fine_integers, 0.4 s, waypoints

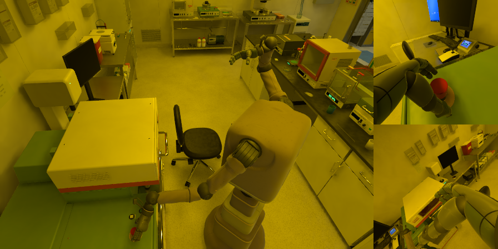R 292 -84 1712, -4 91 -42, 97 -7 -23, 83, tips 17 -11 104, 26 92 107, 7 92 107. L 336 759 1041, 35 33 -87, 68 -73 0, 75, tips 16 6 105, 26 -86 106, 7 -86 106. Camera -179 980 2215, 47 -60 -65, -78 -63 1
29225,-8428,171170,-16354,-13170,-7969,8260,1667,-1083,10422,2632,9175,10657,718,9175,10657,33577,75929,104124,-26738,-10561,-6902,7550,1623,555,10505,2632,-8555,10607,718,-8553,10607

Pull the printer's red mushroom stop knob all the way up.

29196,-8458,171202,-16345,-13171,-7992,8260,1666,-1081,10422,2632,9174,10657,718,9174,10657,31530,73933,109275,-26734,-10566,-6898,7569,1673,590,10546,2632,-8570,10641,718,-8586,10624
